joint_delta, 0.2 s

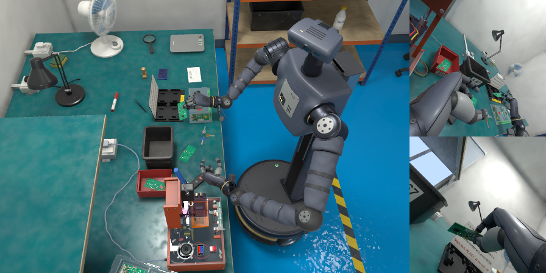R joints -20 45 -23 101 -95 -52 123, 470 -377 104, 84 -29 -46, 49 5 87, 0, tips 15 41 123, 17 53 125, 7 45 63, -10 43 56, -22 42 51. L joints 50 49 -89 98 15 19 130, 467 29 180, -27 -95 -13, -96 26 12, 27, tips 15 -17 125, 15 -76 126, 7 -44 74, -10 -40 66, -21 -39 59. Torso joints 737. Base. Camera 760 838 1542, -19 -56 -81, -95 32 0

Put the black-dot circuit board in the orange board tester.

R500463463527447477446500t501507497i501490496m500499500r500499500l500500500 L500500500500500500500499t500500500i500500500m500500500r500500500l501500499 B500500500
